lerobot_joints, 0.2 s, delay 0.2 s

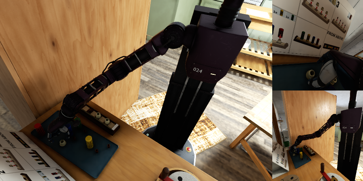R joints 11 45 2 72 26 -56 44, 484 -513 47, 13 11 -99, 64 -77 0, 34, tips 13 8 105, 13 70 106, 6 37 62, -9 34 55, -18 33 50. Torso joints 759. Base. Camera 742 -116 739, -70 -19 -69, -34 94 8
{"j1.pos": 11.4, "j2.pos": 45.0, "j3.pos": 2.5, "j4.pos": 72.0, "j5.pos": 26.3, "j6.pos": -55.6, "j7.pos": 44.2, "grip.pos": 42, "thumb_x.pos": 12.9, "thumb_y.pos": 7.5, "thumb_z.pos": 104.7, "index_x.pos": 12.9, "index_y.pos": 70.4, "index_z.pos": 105.7, "middle_x.pos": 5.6, "middle_y.pos": 37.1, "middle_z.pos": 62.3, "ring_x.pos": -8.6, "ring_y.pos": 33.9, "ring_z.pos": 55.5, "little_x.pos": -18.2, "little_y.pos": 32.8, "little_z.pos": 49.7, "t1.pos": 759.2, "forward.pos": 0.0, "left.pos": 0.0, "turn_left.pos": 0.0}

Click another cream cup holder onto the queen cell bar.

{"j1.pos": 11.2, "j2.pos": 44.7, "j3.pos": 2.5, "j4.pos": 72.0, "j5.pos": 26.0, "j6.pos": -55.3, "j7.pos": 44.3, "grip.pos": 42, "thumb_x.pos": 12.9, "thumb_y.pos": 7.6, "thumb_z.pos": 104.7, "index_x.pos": 12.8, "index_y.pos": 70.4, "index_z.pos": 105.7, "middle_x.pos": 5.6, "middle_y.pos": 37.1, "middle_z.pos": 62.4, "ring_x.pos": -8.6, "ring_y.pos": 34.0, "ring_z.pos": 55.0, "little_x.pos": -18.0, "little_y.pos": 32.9, "little_z.pos": 49.7, "t1.pos": 759.2, "forward.pos": 0.0, "left.pos": 0.0, "turn_left.pos": 0.0}
